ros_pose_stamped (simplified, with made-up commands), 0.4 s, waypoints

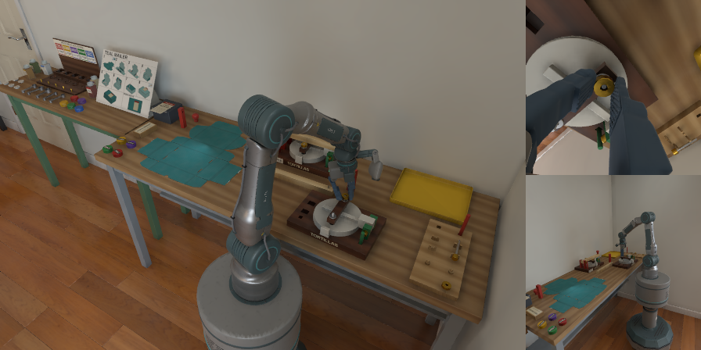R 440 -99 108, 11 -12 -99, 62 -77 16, 24. Base. Camera -508 -497 987, 60 50 -62, 63 -78 -2
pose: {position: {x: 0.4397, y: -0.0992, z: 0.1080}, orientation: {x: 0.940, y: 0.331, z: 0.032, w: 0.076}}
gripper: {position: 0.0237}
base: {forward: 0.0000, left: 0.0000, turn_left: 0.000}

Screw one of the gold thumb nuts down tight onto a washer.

pose: {position: {x: 0.4353, y: -0.1001, z: 0.1080}, orientation: {x: 0.992, y: 0.096, z: 0.012, w: 0.081}}
gripper: {position: 0.0339}
base: {forward: 0.0001, left: 0.0002, turn_left: 0.000}
